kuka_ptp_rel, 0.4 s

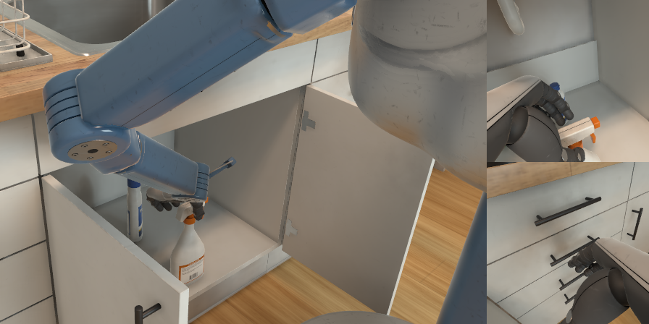R joints -55 32 34 124 48 -32 57, 400 -551 529, 46 49 -74, 67 -74 -8, 136, tips 21 -16 175, 30 149 177, 6 149 178, -18 150 173, -40 147 146. L joints 49 25 -110 79 -20 -36 135, 651 -14 258, 10 -41 -91, -99 4 -13, 55, tips 22 -28 177, 30 -105 178, 6 -105 178, -18 -106 172, -39 -108 155. Torso joints 311. Camera -255 795 1105, 58 -65 -50, -71 -70 8

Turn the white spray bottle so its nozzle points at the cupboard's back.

R: PTP_REL {A1 -0.06, A2 0.02, A3 0.09, A4 0.07, A5 0.05, A6 -0.04, A7 0.03}
L: PTP_REL {A1 -2.70, A2 2.05, A3 5.33, A4 -3.96, A5 -4.70, A6 14.28, A7 8.74}
L: GRIP(45.5)
L: SET_thumb({thumb_x 0.1, thumb_y -4.9, thumb_z -1.0})
L: SET_index({index_x 0.0, index_y 3.2, index_z 0.0})
L: SET_middle({middle_x -1.0, middle_y 2.8, middle_z 0.1})
L: SET_ring({ring_x 0.0, ring_y 4.3, ring_z 0.0})
L: SET_little({little_x 0.0, little_y 4.0, little_z 0.0})
SET_torso({t1 -0.8})
